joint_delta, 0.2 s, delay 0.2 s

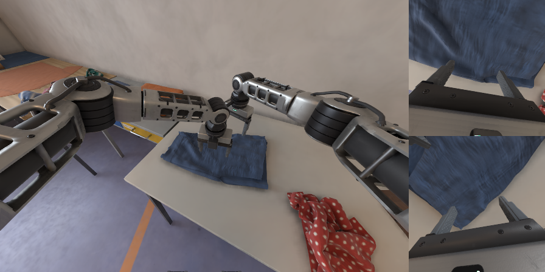R joints 77 12 -84 43 79 -84 -106, 592 -134 917, -1 0 -100, 68 74 0, 94. L joints 86 3 -107 74 86 -69 58, 470 -38 900, 8 -2 -100, -25 -97 -1, 96. Torso joints 471. Base. Head 0 46. Camera 121 0 1346, 70 0 -72, 0 -100 0

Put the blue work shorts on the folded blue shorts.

R497467476456513525322500 L477463507462521483468500 B500500500
